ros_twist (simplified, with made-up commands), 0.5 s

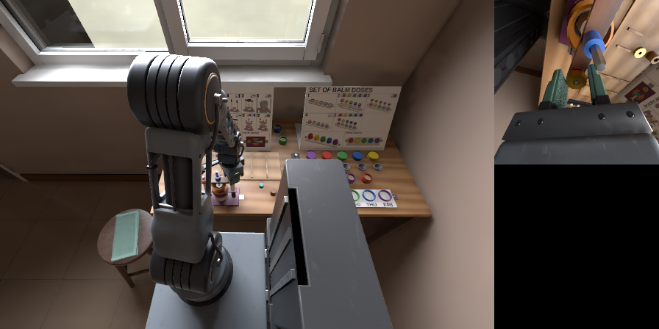R 7 -318 895, 0 0 -100, 52 -85 0, 33. Base. Head -89 54. Camera -59 93 1547, 1 -58 -81, -100 -2 0

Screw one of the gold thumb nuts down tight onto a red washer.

twist: {linear: {x: 0.000, y: 0.000, z: 0.000}, angular: {x: 0.00, y: 0.00, z: 1.04}}
gripper: {position: 0.019}
cmd_vel: {linear: {x: 0.000, y: 0.000}, angular: {z: 0.000}}
head: {pan: 0.00, tilt: 0.00}
